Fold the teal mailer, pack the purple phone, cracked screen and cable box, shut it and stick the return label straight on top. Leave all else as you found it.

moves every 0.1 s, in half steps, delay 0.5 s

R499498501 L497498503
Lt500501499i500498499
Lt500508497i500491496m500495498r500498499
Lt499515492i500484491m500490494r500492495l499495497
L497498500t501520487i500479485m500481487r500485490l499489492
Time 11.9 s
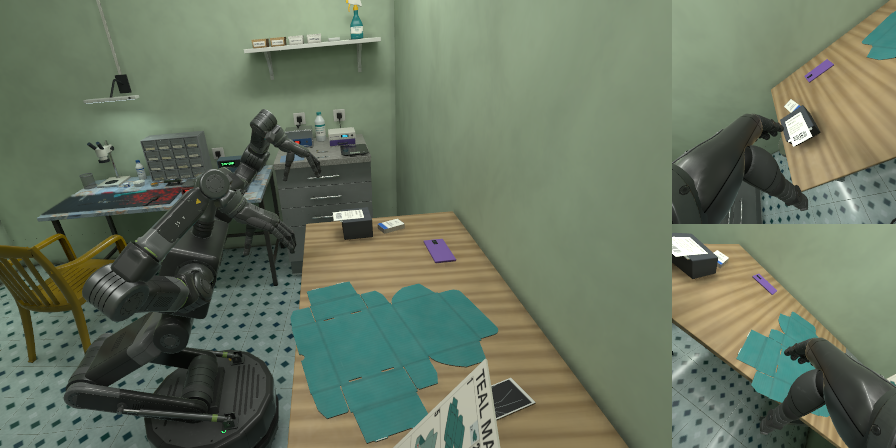C526 R447625465500600500599500514096t515488623i521606624m504606625r487607622l472604602e375615412 L461614573500600500401500486096t515512623i521394624m504394625r487393622l472396602e408608630

Lt499516487i500483488m500482486r500483488l498482484
Li500490490l499487487
Lt500505495i500495494m500493494r500492494
Lt501502498m500497498r500494495l499496495
Lt501501499l500498497
Rt500499499i500502499 Ll500499499
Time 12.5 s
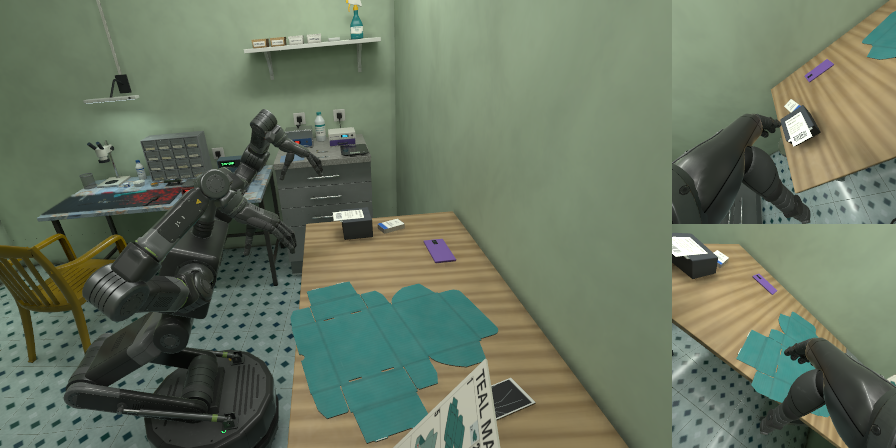C526 R447625465500600500599500514096t515488623i521606624m504606625r487607622l472604602e376615412 L461614573500600500401500486096t515526616i521381618m504383619r487385617l471391599e408608630

Rt500492497i500509496m500505498r500503499 Ll500499500
Rt498485492i500516491m500513492r500510495l499505497 Ll500499499
Rt499480487i500522485m500518487r500513492l499511492 Ll500499499
Rt499483487i500515488m500518486r500520485l498518484
Ri500510490r500514488l499513487
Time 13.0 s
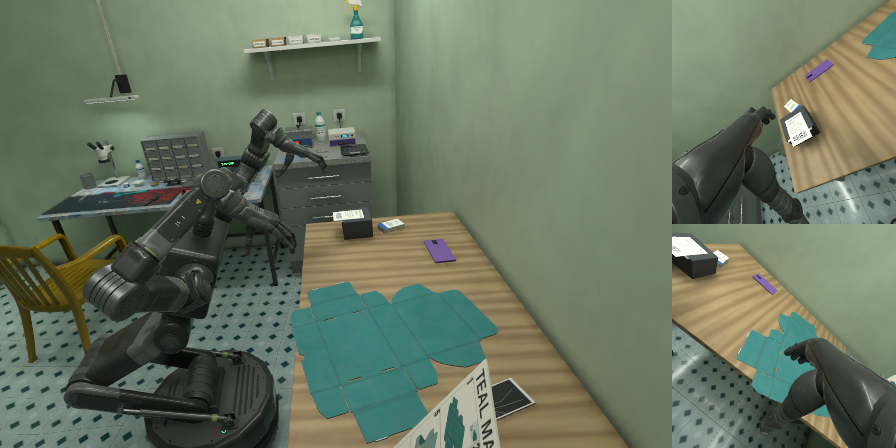C526 R447625465500600500599500514096t515488623i521606624m504606625r487607622l472604602e376615412 L461614573500600500401500486096t515536607i521370607m504370608r487370605l470376584e408608630

Rt501496495i500505494m500506495r500509492
Rr500504497l499504495
hold
R496494501r500501499 L496494501
R493484502l500501499e494488500 L493484502e507496498
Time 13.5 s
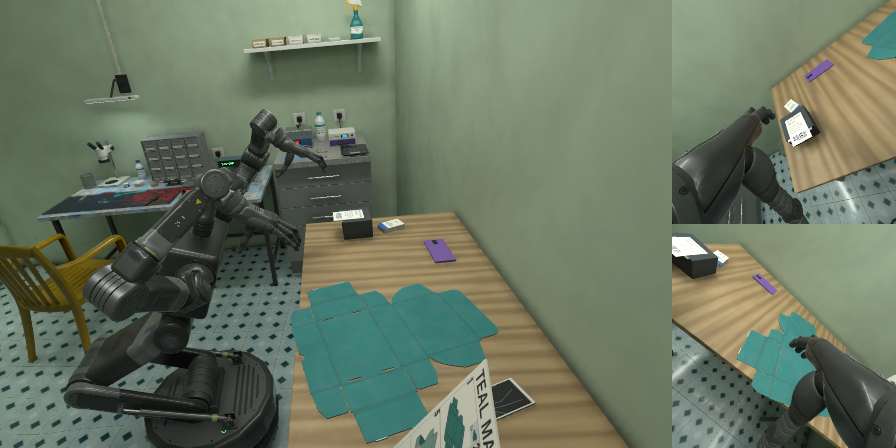C526 R447625465500600500599500514096t514468611i521625613m504624613r487621613l471615594e376615412 L461614573500600500401500486096t515536607i521370607m504370608r487369604l470376584e408608630

R492474500500500497500e490474499 L493472502500500497500e510490496
R492464500e486458497 L492464500e507478496
R493458502e486446497 L493458502e501470496
R494450503e486436500 L493450502e498462493
R496444501e486432503 L496444501e500458489
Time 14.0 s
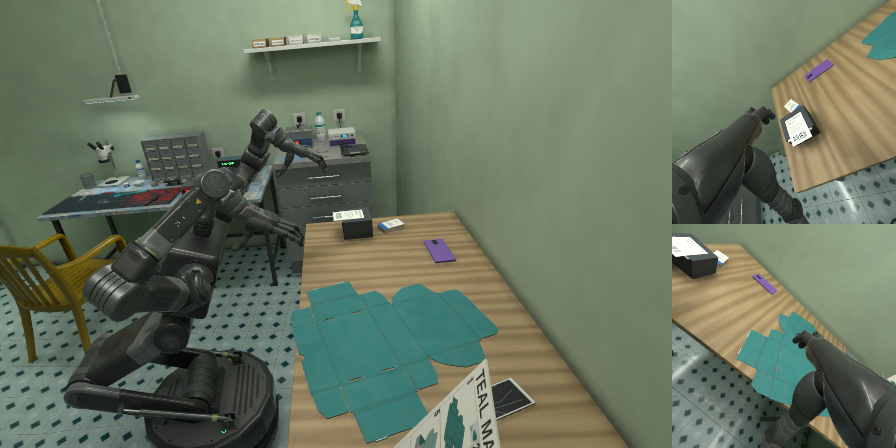C526 R447625465500600500599500514096t515464606i521630607m504630608r487631605l469625584e375615412 L461613573500600500401500486096t515536607i521370607m504370608r487369604l469375583e408608630

R497440500e485430504 L499440501e497456486
R499444501e486434503 L499446501e496458490
R499452501e487440502 L497454503e491460494
R499454501e489444500 L499456501e491460494
R499456501e489446500 L499458501e491462494
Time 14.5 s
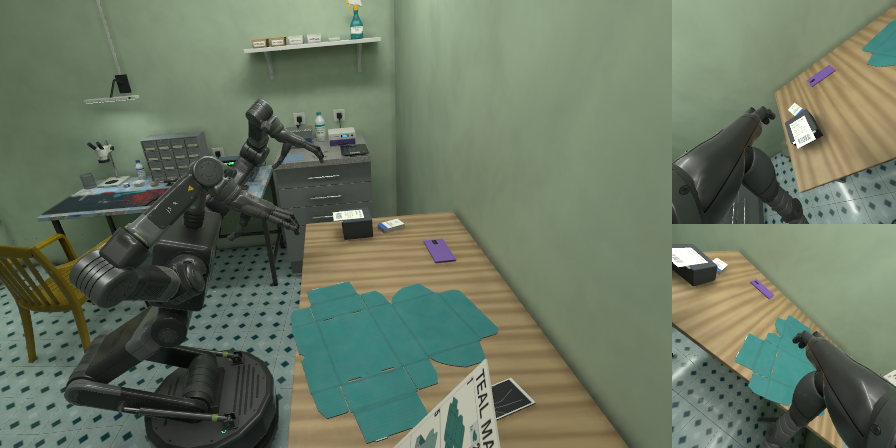C526 R445616465501600500599499514096t515464606i521630607m504630608r487631604l469625583e372604412 L459604573501600500401501486096t515536607i521370607m504370608r487369604l469375583e409602628

R499458501e489446500 L499460501e493462496
R497456503e489446500 L497456503e493462496
R497456503e489446500 L499456501e491460494
R497454503e490444502 L499454501e493460493
R499456501e490446502 L499458501e494462494
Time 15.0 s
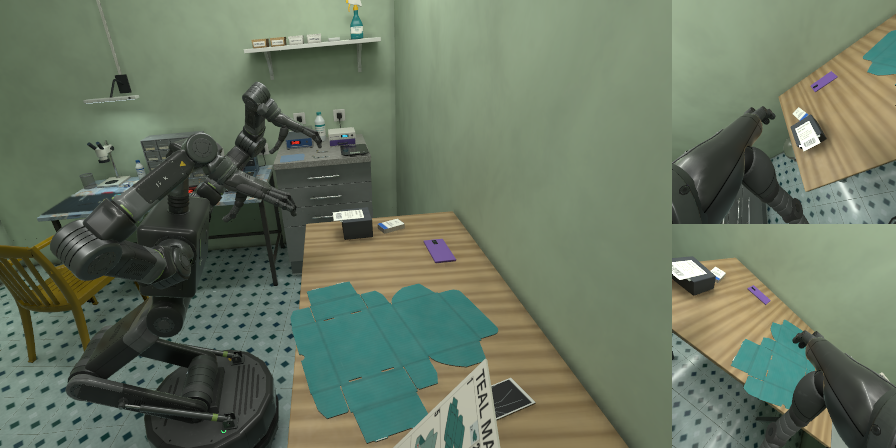C526 R445602465500600500599500514096t515464606i521630607m504630608r487631604l469625583e369588413 L459591573501600500401501486096t515536607i521370607m504370608r487369604l469375583e407591626

R500452503e492446503 L499454501e493462493
R500456503e493448502 L500456503e493462493
R500456503e493448502 L500458503e494462494
R500456503e493448502 L500458503e494462494
R500458503e494450500 L500460503e496464493
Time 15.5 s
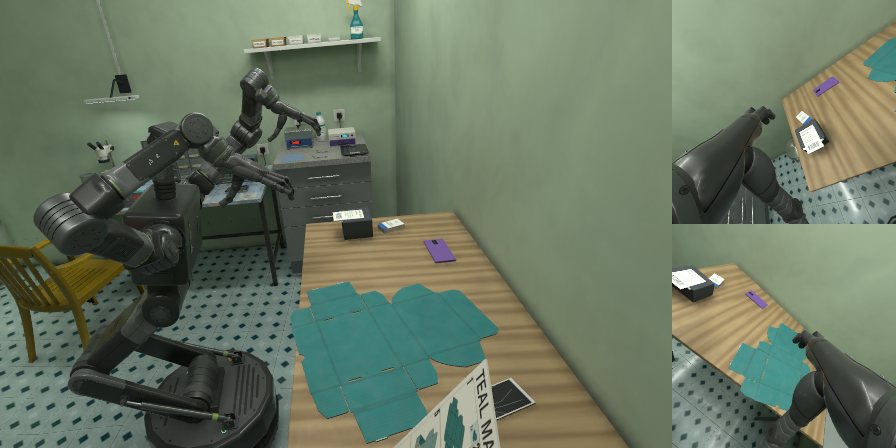C526 R445592465500600500599500514096t515464606i521630607m504630608r487631604l469625583e366573414 L459580573501600500401501486096t515536606i521370607m504370608r487369604l469375583e405581624

R500458503e496450501 L500458503e496462493
R501456501e496450501 L500458503e496464493
R501456501e496450501 L500456503e497462492
R500456503e497450500 L500458503e498464493
R500454503e499450501 L501456501e500462492
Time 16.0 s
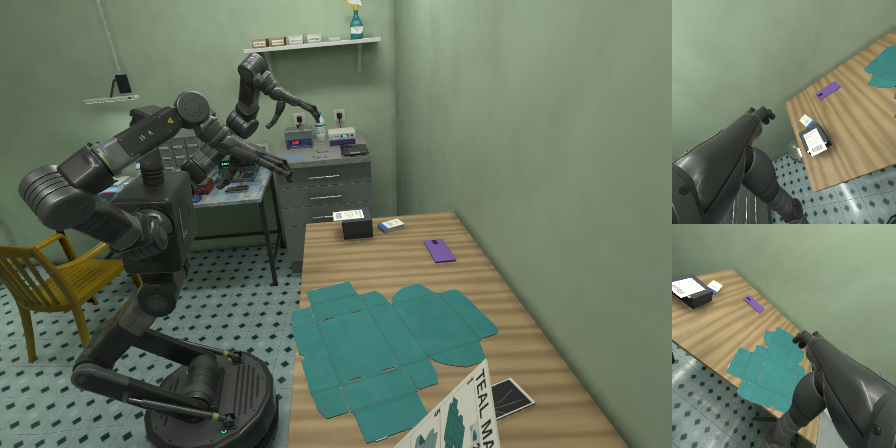C526 R446581465501600500599499514096t515464606i521630607m504630608r487631604l469625583e365560414 L459569573501600500401501486096t515536606i521370607m504370608r487369604l469375583e404571622

R500454503e499450501 L501454501e501462490
R500456503e499450501 L500456503e501464490
R500458503500500500500e500452500 L501460504e503466491
R500462503e501454499 L501466504499500501500e504470496
R501470501e503462497 L500472503e507476496
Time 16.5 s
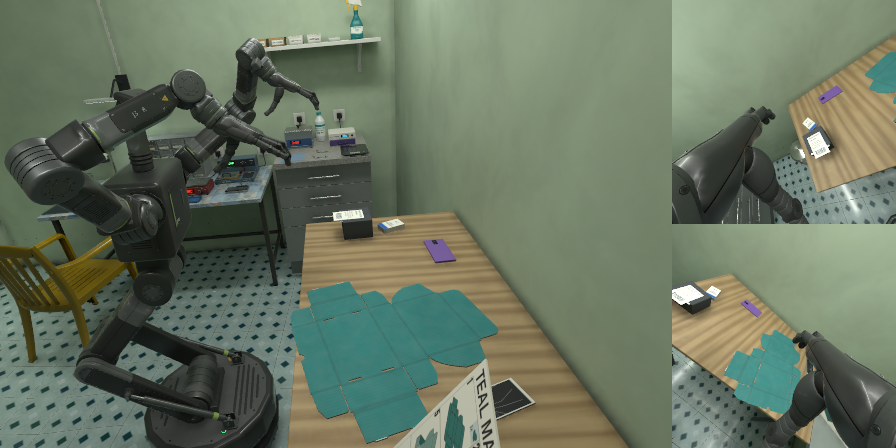C526 R446570465501600500599499514096t515464606i521630607m504630608r487631604l469625583e364547415 L460559573501600500401501486096t515536606i521370607m504370608r487369604l469375583e403562620

R501480501e501474499 L500480503e508488494
R500492503499500501500e503490500 Le508500491
hold
R497494503500500500500 L499498501
hold
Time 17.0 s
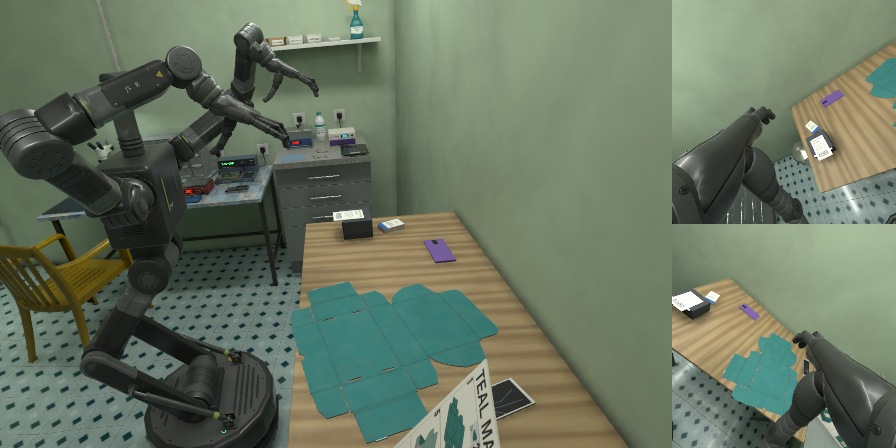C526 R446560465500600500599500514096t515464606i521630607m504630608r487631604l469625583e363535415 L460548573500600500401500486096t515536606i521370607m504370608r487369604l469375583e404553619

hold
hold
R499498501 B501499499
B504493493
B509483484
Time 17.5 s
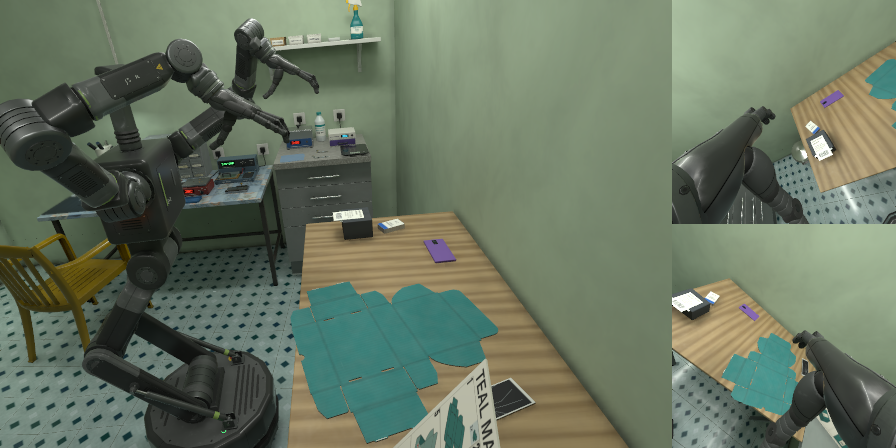C526 R447558465500600500599500514096t515464606i521630607m504630608r487631604l469625583e364532415 L461546573500600500401500486096t515536606i521370607m504370608r487369604l469375583e405552618

L504498496501500501500 B515473476
B520464468
B524456460
L506500491 B527450455
B528446452
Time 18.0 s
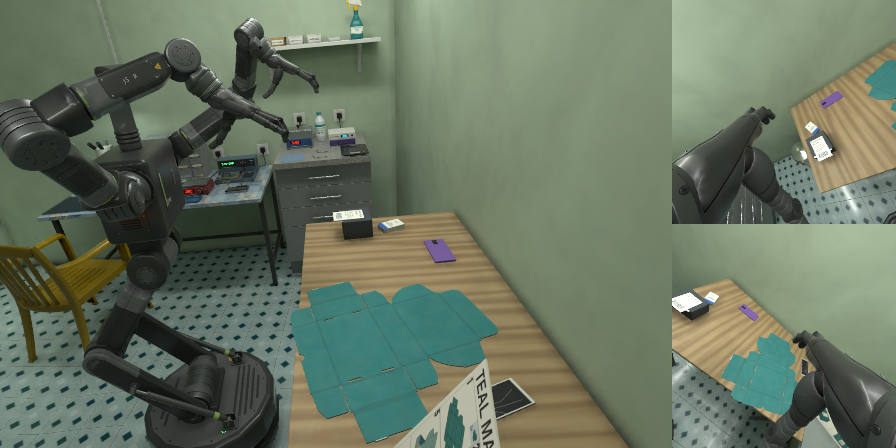C526 R446557464500600500599500513096t515464606i521630607m504630608r487631604l469625583e364532413 L461546572500600499401500487096t515536606i521370607m504370608r487369604l469375583e407552616

B529443449
B530443448
B530444448
B529445450
B526451456
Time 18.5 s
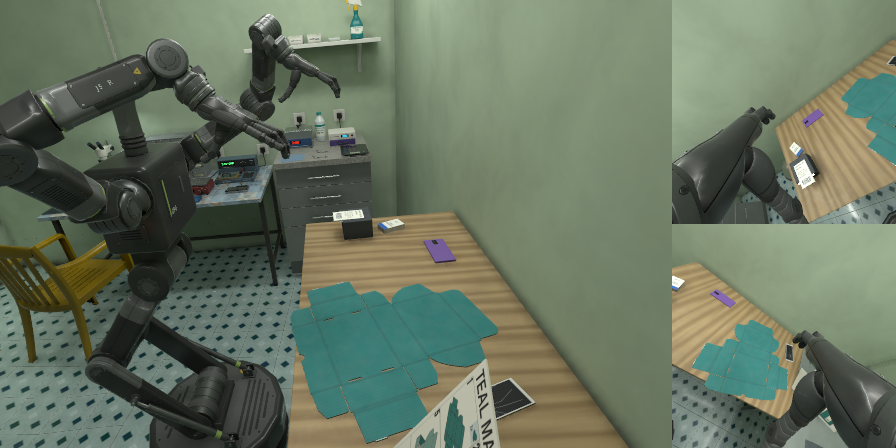C526 R451558431500600500600500500096t515464606i521630607m504630608r487631604l469625583e362532392 L480546536499600500400499500096t515536606i521370607m504370608r487369604l469375583e431552587

B522458462
B519465468
B515473475
B509484485
B504493493
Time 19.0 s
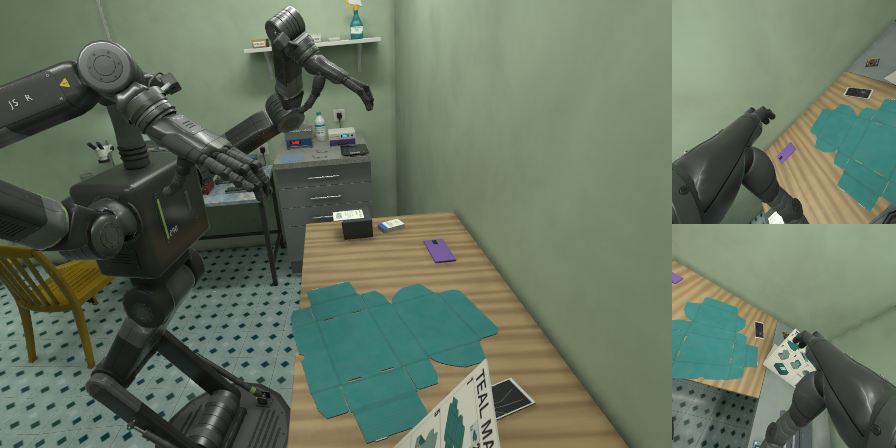C526 R449558382500600500598500481096t515464606i521630607m504630608r487631604l469625583e354532362 L498546479499600500402499519096t515536606i521370607m504370608r487369604l469375583e460552539

hold
hold
hold
hold
hold
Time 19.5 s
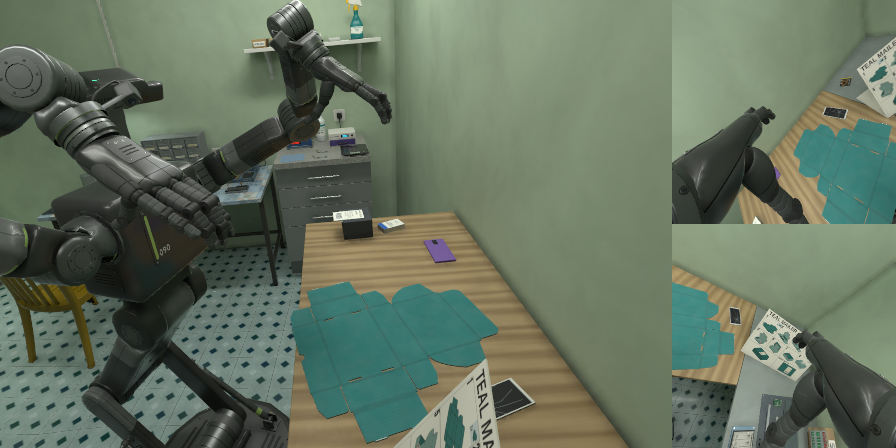C526 R443558354500600500595500470096t515464606i521630607m504630608r487631604l469625583e347531346 L503546446500600501405499530096t515536606i521370607m504370608r487369604l469375583e472552511

hold
hold
hold
hold
R497498500
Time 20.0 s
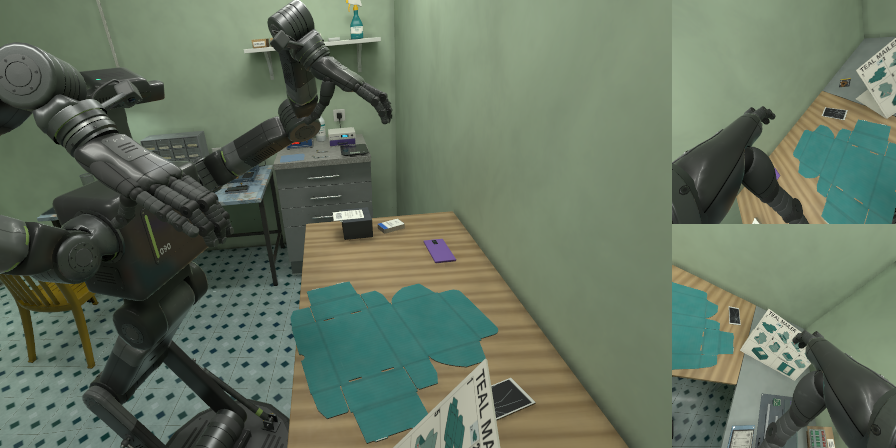C526 R443557355500600500595500470096t515464606i521630607m504630608r487631604l469625583e347532345 L503546446500600500405500530096t515536606i521370607m504370608r487369604l469375583e472552510

R491500489503502500500
R485500475504506499500
R478502462507508498500
R470508451511510497500e470534482 L499498501
R461514443514512497500
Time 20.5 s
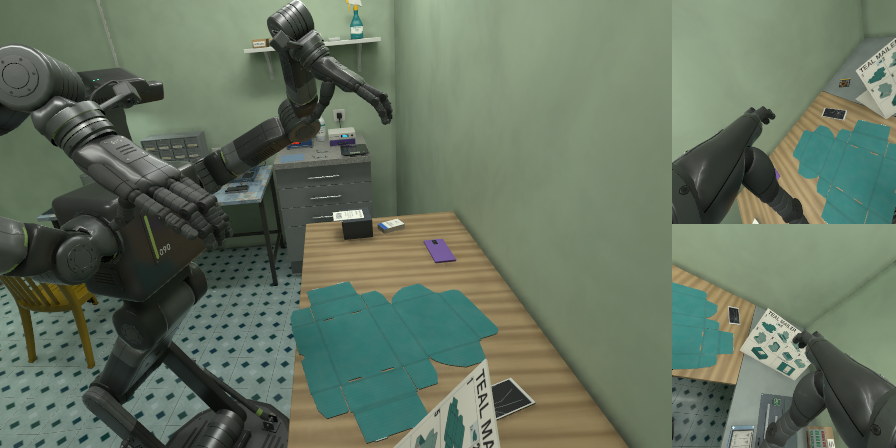C526 R443558355500600500595500470096t515464606i521630607m504630608r487631604l469625583e347532345 L503546446500600500405500530096t515536606i521370607m504370608r487369604l469375583e472552510

R457522436517514497500
R454534433520514500500e466568467
R457548436524510501500e470576465
R462560441527506501500e478586465
R472572451528504502500
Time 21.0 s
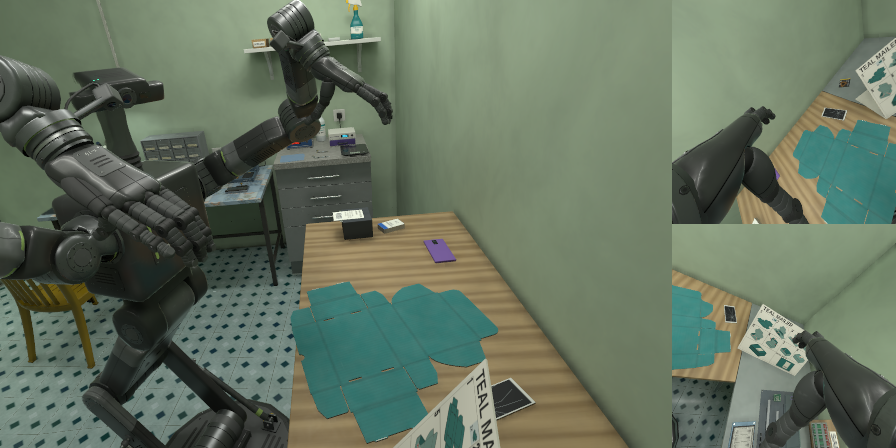C526 R439559347501600505594501465096t515464606i521630607m504630608r487631604l469625583e342537342 L503546446499600500405499530096t515536606i521370607m504370608r487369604l469375583e472552509

R484584465528498505500
R500592483530492507500e523610461
R517594503528486508500e540608464
R533592524527478509500e560598469
R549586544523470511500e580592475 Le500500497
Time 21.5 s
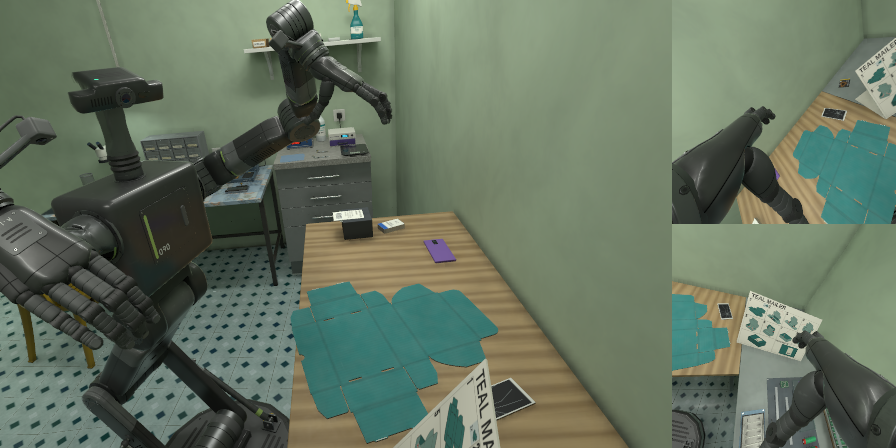C526 R428569331504597524590507457096t515464606i521630607m504630608r487631604l469625583e334555333 L502546445500600500405500530096t515536606i521370607m504370608r487369604l469375583e472552509

R562580563517466514500e597586480
R578566578509462511500e616566487
R590560582502460507500e619544495
R599554579493462502500e616528504
R602552576487466496500e612514511
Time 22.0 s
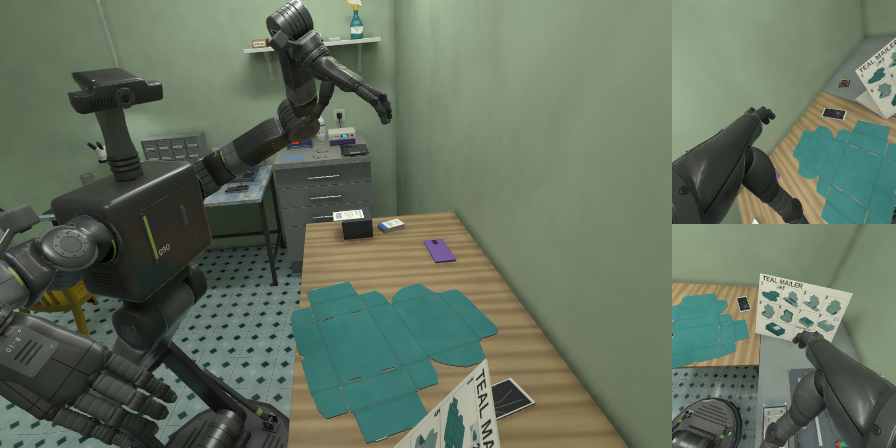C526 R429591329496587549592522468096t515464606i521630607m504630608r487631604l469625583e341582324 L502546445500600500405500530096t515536606i521370607m504370608r487369604l469375583e472552510

R600550575483470492500e599504515
R596548573477470489500e595494520
R589540569474472489500e587486523
R580534567473472488500e581482526
R570528563473474488500e574476527
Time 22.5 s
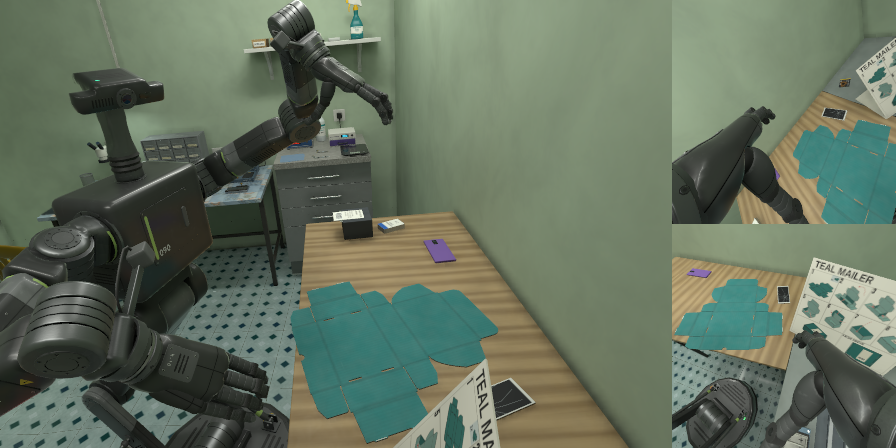C526 R448609346473583549595531501096t515464606i521630607m504630608r487631604l469625583e369597321 L503546446499600500405499530096t515536606i521370607m504370608r487369604l469375583e472552510

R560522556473476488500e566472527
R550516546474478489500e556472526
R542512538476480490500e544474523
R534510531480484492500e536478521
R526506525483486495500e531480519
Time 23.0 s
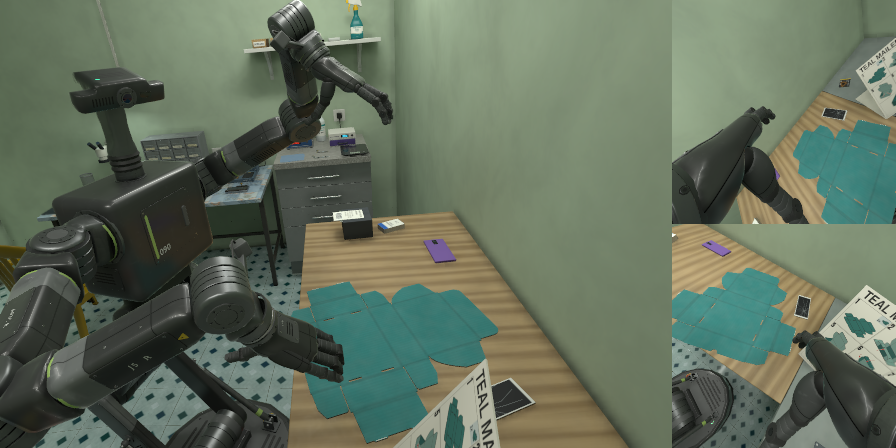C526 R472621363468592524594527521096t515464606i521630607m504630608r487631604l469625583e394596327 L503546446499600500405499530096t515536606i521370607m504370608r487369604l469375583e472552510

R519504518486490495500e524486515
R510500513e510492507
R503500506497498497500
hold
hold
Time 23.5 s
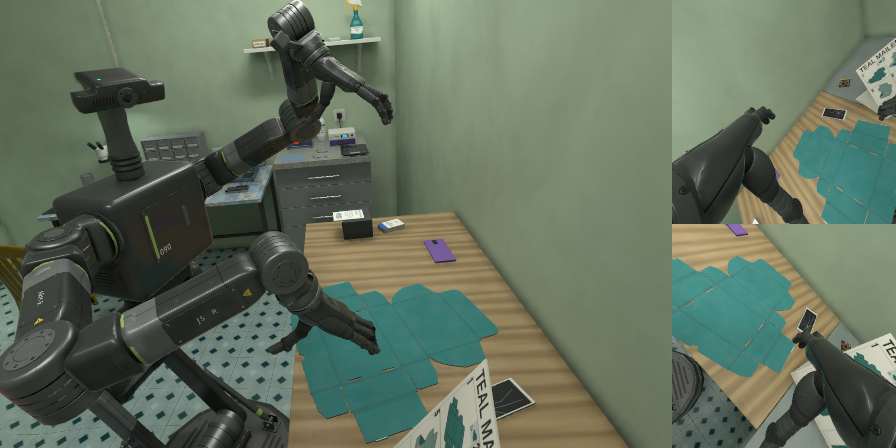C526 R485626373473596498591526533096t515464606i521630607m504630608r487631604l469625583e407589333 L503546446499600500405499530096t515536606i521370607m504370608r487369604l469375583e472552509

hold
hold
hold
R497496503
R494494503
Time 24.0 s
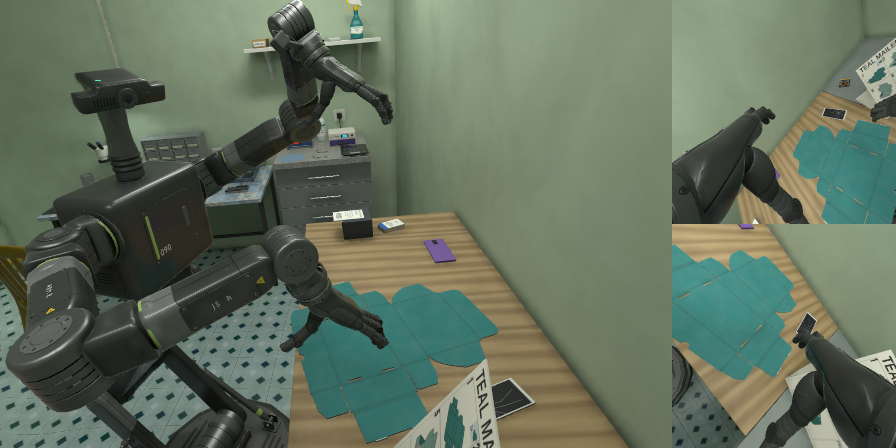C526 R489627375476597490590526536096t515464606i521630607m504630608r487631604l469625583e410587335 L503546446500600500405500530096t515536606i521370607m504370608r487369604l469375583e472552509

hold
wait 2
R524526507500502500500t500503504i500496504m500496504r500496504l501497504 L492538514500494503500e503510537
R548554511499504501500t500509508i500491508m500491508r500490508l502492509 L485578527500488508500e505520566
R560570516499504501500t500512509i500489509m500488509r500488510l502490511 L482604538500484511500e501522582
R561568517497504500500t500511507i500488509m500488509r500488509l502489510 L482604538499484513500e494516581
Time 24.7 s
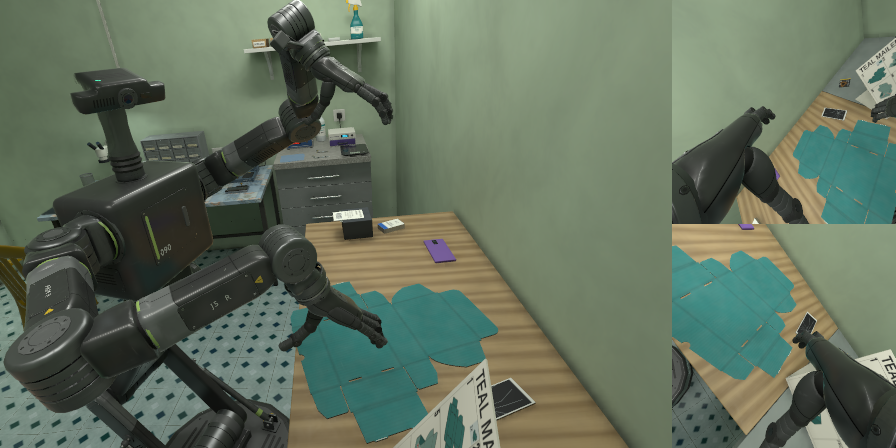C526 R488626375476597491590526536096t515464606i521630607m504630608r487631604l469625583e410587335 L503546446499600500405499530096t515536606i521370607m504370608r487369604l469375583e472552509

R560568516499504499500t500507504i500488508m500488508r500488508l501489509 L479602536499484513500e487508577
R558568512499506499500t500504502i500488507m500488507r500488507l500490508 L479598533500486511500e484506568
R557570510500506500500t500503502i500494503m500495503r500495503l500495504 L479600533500486511500e490518557
R558568512500504500500t500504503i500495503m500496503r500496502l500496502 L479598533500486511500
R560568513499504499500t500506504m500498501l500499501 L479602533500484511500
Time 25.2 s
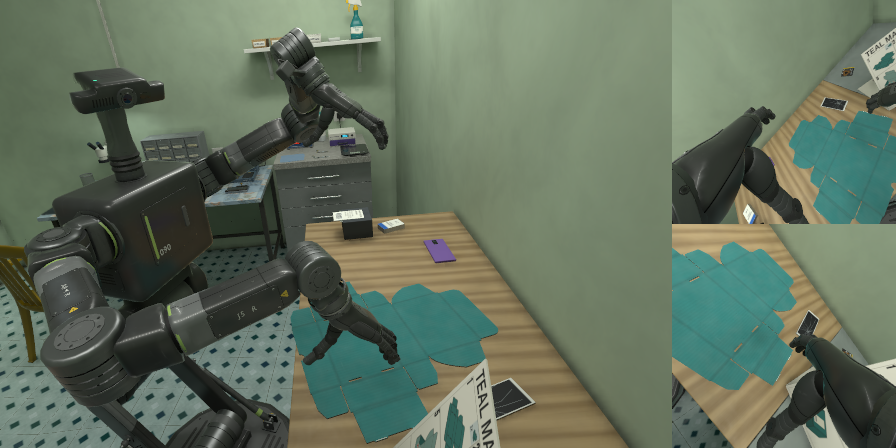C526 R497637376475596491590527534096t515473614i521620615m504620617r487621613l471616593e416590339 L500562450494600500403495522096t515536606i521370607m504370608r487369604l469375583e472555520

R555564512499504499500t500504502i500499500m500499500 L482602533500484511500
R534540508t500510502i500493502m500495500 L482602533500484511500
R513516504t500501500i501500500m500499500 L479600533500486511500
Rt500504501i500501500 L478600531500486511500e494544535
Rt500499501i500506498m500502500 L476600530500484511500
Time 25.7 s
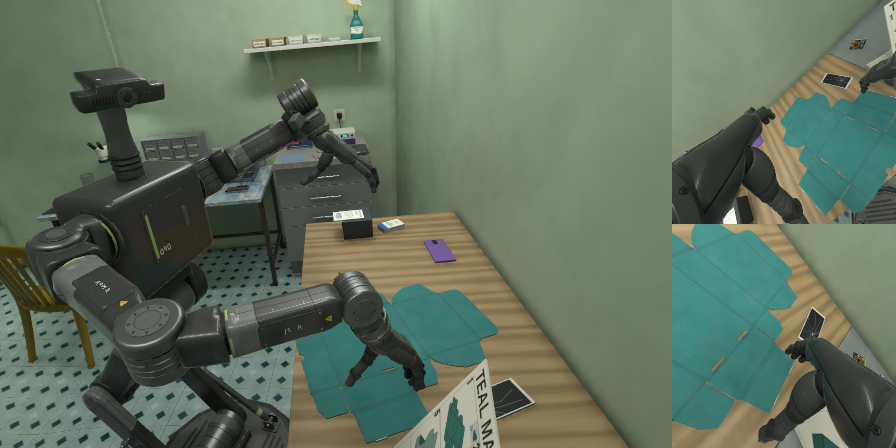C526 R513655380473596492591528530096t515481620i521608623m504608625r487608621l472604602e428597352 L495588459485599499402485509096t515536606i521370607m504370608r487369604l469375583e470559536

L479602530500484511500
L481602531500484511500
L482602533499484510500
L481600534499484510500
L479600533502486510500
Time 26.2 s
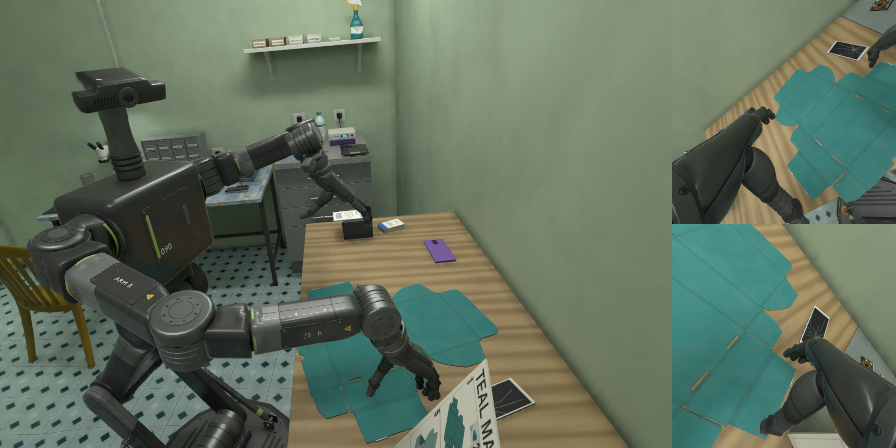C526 R519662381474596492592528529096t515488622i521603625m504605625r487607621l472605602e434602362 L490614467475597496403475496096t515536606i521370607m504370608r487369604l469375583e470572545

L478602531502486510500
L479602530500486511500
L482596530499484510500
L489560520500490506500
L493522507
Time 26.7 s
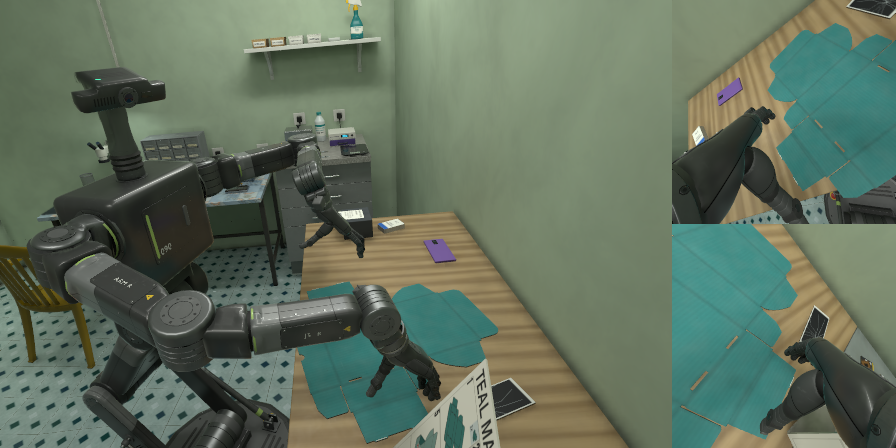C526 R519662381474596491592528529096t515488623i521606624m504606625r487607621l472605602e434602362 L486640475467594491408466483096t515536606i521370607m504370608r487369604l469375583e467584553

hold
hold
hold
hold
L497496500
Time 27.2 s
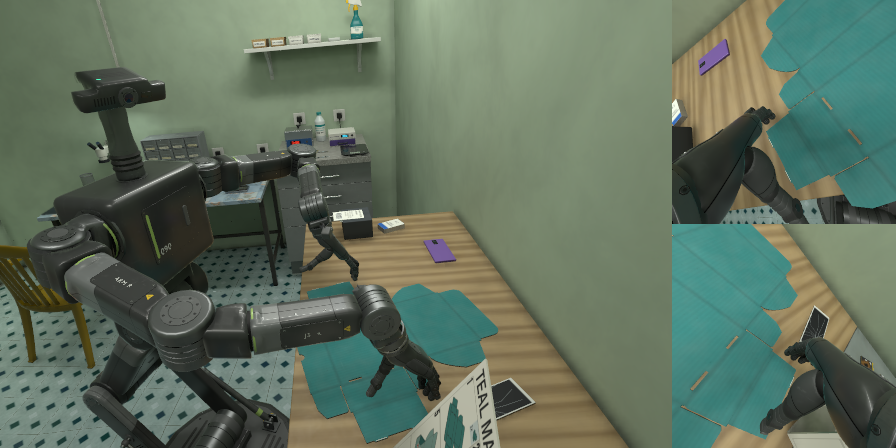C526 R519662381474596491592528529096t515488623i521606624m504606625r487607621l472605602e434602362 L482662482461591488413459474096t515536606i521370607m504370608r487369604l469375583e463595558

R497498497 L496494499
hold
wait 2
R507512501 L507512501
R514526503 L517526503
R514532505 L516532504
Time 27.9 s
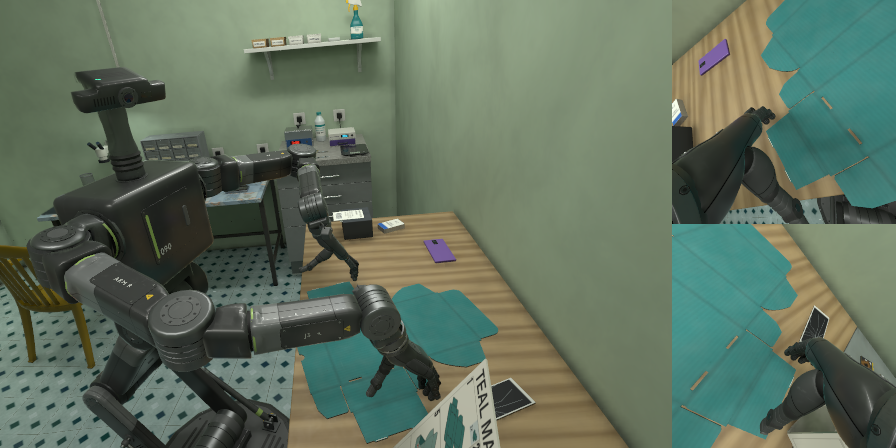C526 R519662381474596491592528529096t515488623i521606624m504606625r487607621l472605602e434602362 L482661482461591488413459474096t515536606i521370607m504370608r487369604l469375583e463595558

R509528503 L510528504
R504522501 L504522501
R500516497 L500518500
R496510499 L497510497
hold
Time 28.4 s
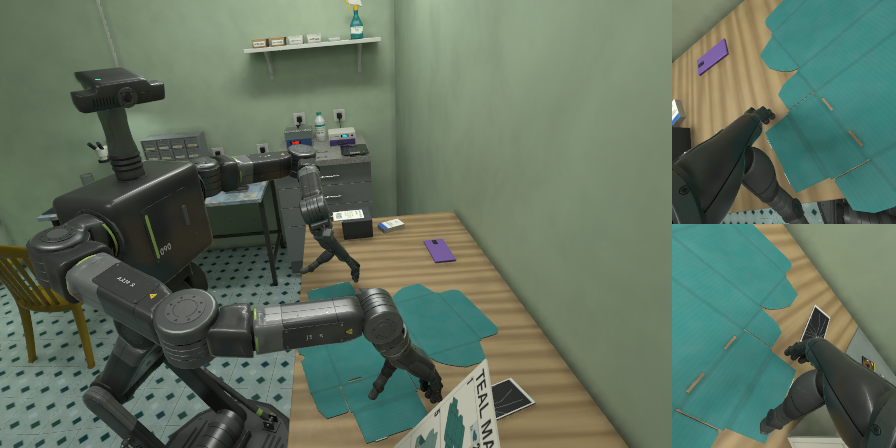C526 R521665381474596492592528529096t515488623i521606624m504606625r487607621l472605602e435603365 L483664482461591488413459474096t515536606i521370607m504370608r487369604l469375583e463596558

hold
hold
R491502497 L493502499
R486502495m500500501 L487502496
R482502493 L483502495
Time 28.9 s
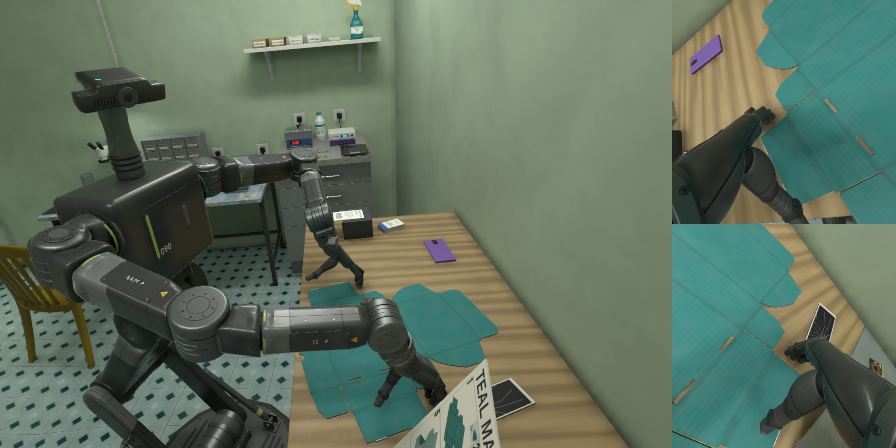C526 R523670382474596492592527529096t515488623i521606624m504606625r487607621l472605602e437605370 L485669482461591488413459474096t515536606i521370607m504370608r487369604l469375583e463598557

R476502493500502503500 L477500495
R459502494500506503500 L473500499500506503500m501503502
R441502495499510501500m500496501 L470500508500512503500m501504502
R428502497500512503500m500495501e452498429 L469500512500514503500m500504503e489492517
R428502500500514503500e457494438 L469500512499514501500m500504503
